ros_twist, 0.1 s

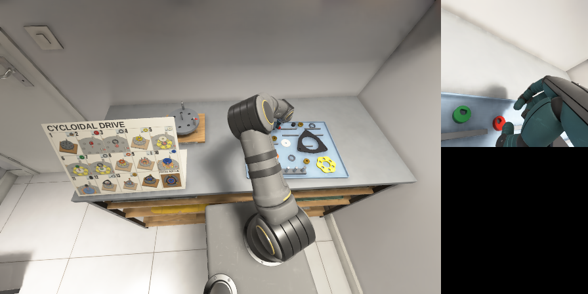R 544 -200 32, 1 0 -100, 68 -73 1, 12, tips 14 22 91, 14 57 91, 5 37 62. Base. Head -6 57. Camera 10 151 689, 55 -6 -83, -10 -99 0

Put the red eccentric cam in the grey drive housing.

twist: {linear: {x: -0.001, y: 0.001, z: -0.060}, angular: {x: 0.00, y: 0.00, z: 0.26}}
gripper: {position: 0.013}
thumb: {thumb_x: 0.000, thumb_y: 0.000, thumb_z: 0.000}
index: {index_x: 0.000, index_y: 0.000, index_z: 0.000}
middle: {middle_x: 0.000, middle_y: 0.000, middle_z: 0.000}
cmd_vel: {linear: {x: 0.000, y: 0.000}, angular: {z: 0.00}}
head: {pan: 0.00, tilt: 0.00}
